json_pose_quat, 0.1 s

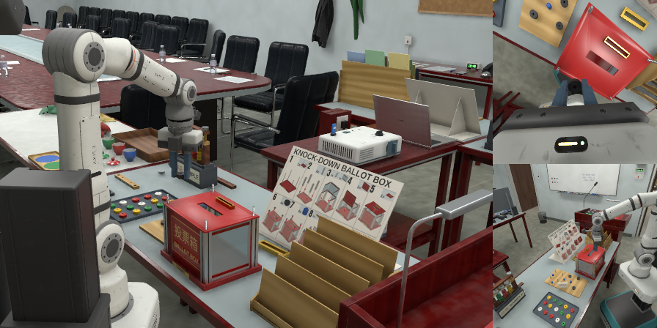R 375 -152 266, 1 1 -100, -27 -96 -1, 26. Base. Camera -964 -350 755, 95 2 -32, 2 -100 2
{"arm": {"position": [0.375, -0.152, 0.266], "rotation": [0.005, -0.991, 0.136, -0.003], "gripper": 0.026}, "base": [0.000, 0.000, 0.000]}

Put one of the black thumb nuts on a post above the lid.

{"arm": {"position": [0.328, -0.179, 0.261], "rotation": [0.000, -0.996, 0.085, 0.001], "gripper": 0.000}}
